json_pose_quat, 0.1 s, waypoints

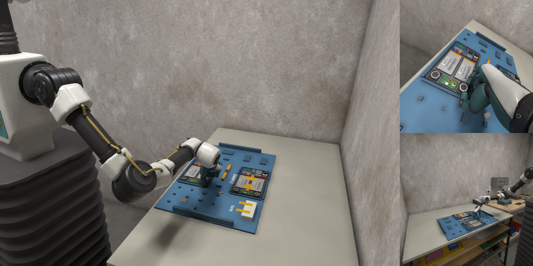R 423 -409 24, -4 20 -98, 98 17 0, 11, tips 18 28 107, 18 64 108, 6 45 62, -10 42 56, -22 41 51. Base. Camera -434 -900 682, 79 47 -40, 51 -86 0
{"arm": {"position": [0.423, -0.409, 0.024], "rotation": [0.081, -0.640, -0.761, -0.066], "gripper": 0.011, "thumb": [0.018, 0.028, 0.107], "index": [0.018, 0.064, 0.108], "middle": [0.006, 0.045, 0.062], "ring": [-0.010, 0.042, 0.056], "little": [-0.022, 0.041, 0.051]}, "base": [0.000, 0.000, 0.000]}

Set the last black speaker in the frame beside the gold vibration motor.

{"arm": {"position": [0.426, -0.410, 0.016], "rotation": [0.086, -0.636, -0.764, -0.067], "gripper": 0.000, "thumb": [0.019, 0.039, 0.102], "index": [0.020, 0.053, 0.102], "middle": [0.006, 0.044, 0.063], "ring": [-0.010, 0.042, 0.057], "little": [-0.021, 0.041, 0.052]}}
